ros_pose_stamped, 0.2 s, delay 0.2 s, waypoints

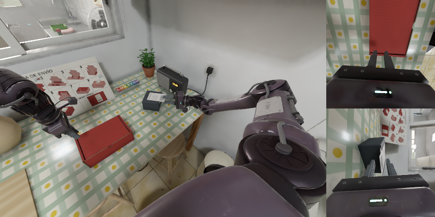R 595 -383 76, 77 62 -18, 13 12 98, 33. L 572 111 136, 1 -13 -99, -100 -9 0, 20. Base. Camera 123 -47 591, 58 -39 -72, -56 -83 0
right_pose: {position: {x: 0.5946, y: -0.3825, z: 0.0760}, orientation: {x: 0.326, y: 0.695, z: 0.577, w: 0.280}}
right_gripper: {position: 0.0326}
left_pose: {position: {x: 0.5720, y: 0.1106, z: 0.1356}, orientation: {x: 0.737, y: -0.672, z: 0.048, w: 0.047}}
left_gripper: {position: 0.0203}
base: {forward: 0.0000, left: 0.0000, turn_left: 0.000}

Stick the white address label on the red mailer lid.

right_pose: {position: {x: 0.5950, y: -0.3830, z: 0.0764}, orientation: {x: 0.328, y: 0.696, z: 0.576, w: 0.277}}
left_pose: {position: {x: 0.5715, y: 0.1108, z: 0.1359}, orientation: {x: 0.738, y: -0.672, z: 0.048, w: 0.047}}
base: {forward: 0.0000, left: 0.0001, turn_left: 0.001}
